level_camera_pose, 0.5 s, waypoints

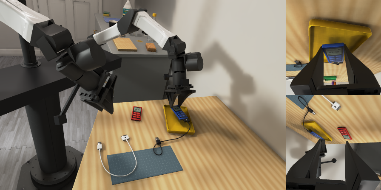R -67 387 485, 60 73 34, -74 34 58, 46. L 209 485 694, 17 86 -48, 94 1 34, 39. Camera 526, 7 54 84, 99 -13 0
R483597371560573534426534558046 L552621424517586452594501534039

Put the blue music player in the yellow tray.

L552626424518586452594499534029
